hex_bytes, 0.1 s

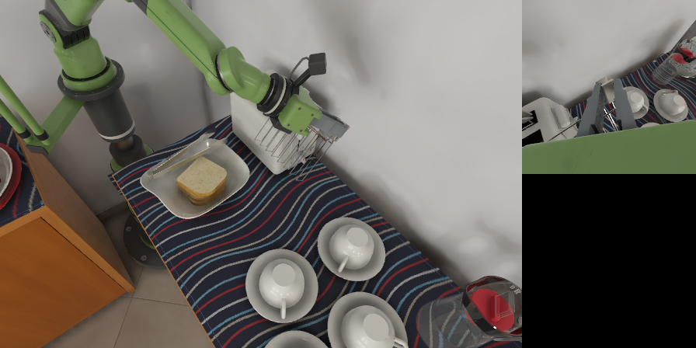R 155 402 400, 85 53 4, 20 -24 -95, 16. Camera 1464, 1 81 59, 100 -2 0

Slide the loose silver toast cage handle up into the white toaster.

86F7707738138C485FFFF
